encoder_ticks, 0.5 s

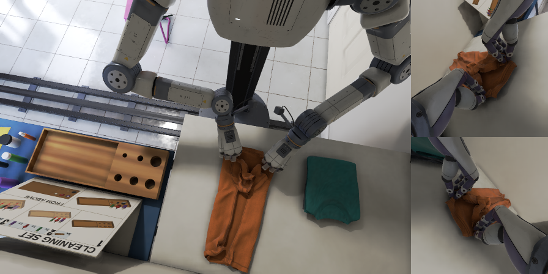R joints 37 30 -95 114 -10 -67 77, 371 3 17, 13 6 -99, 89 43 14, 0, tips 14 41 125, 21 54 126, 4 55 125, -13 48 122, -28 49 109. L joints -6 42 -38 118 14 -41 19, 383 131 17, 13 -8 -99, -82 55 -15, 0, tips 15 -38 124, 21 -51 126, 6 -51 125, -13 -47 122, -28 -49 109. Torso joints 780. Base. Camera 600 -40 893, -29 -8 -95, -19 98 -2
2467,2395,963,3346,1937,1290,2923,0,14,41,125,21,54,126,4,55,125,-13,48,122,-28,49,109,1977,2521,1614,3394,2202,1580,2264,0,15,-38,124,21,-51,126,6,-51,125,-13,-47,122,-28,-49,109,780,0,0,2048

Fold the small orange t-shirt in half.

2468,2395,964,3339,1942,1296,2922,0,20,79,104,19,32,116,5,44,120,-13,48,122,-28,50,109,1984,2519,1611,3383,2207,1582,2260,0,20,-74,105,19,-29,115,5,-41,120,-13,-48,122,-28,-49,109,779,0,0,2048
